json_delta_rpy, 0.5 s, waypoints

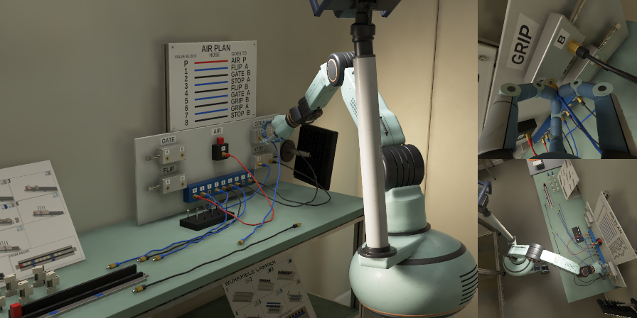R 678 -325 214, 83 -1 -56, -56 2 -83, 7, tips 0 -10 129, 11 4 131, -12 4 131. Base. Camera -790 1548 659, 63 -74 -21, -76 -65 1

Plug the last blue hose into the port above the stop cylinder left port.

{"arm": {"position": {"x": 3.0, "y": -0.3, "z": 1.9}, "rotation": {"roll": -0.1, "pitch": -0.2, "yaw": 0.0}, "grip": 0.00, "thumb": {"thumb_x": 0.0, "thumb_y": 3.0, "thumb_z": -1.9}, "index": {"index_x": -15.0, "index_y": -5.0, "index_z": -10.0}, "middle": {"middle_x": 15.0, "middle_y": -5.1, "middle_z": -11.0}}, "base": {"forward": 0.1, "left": 0.0, "turn_left": 0.0}}
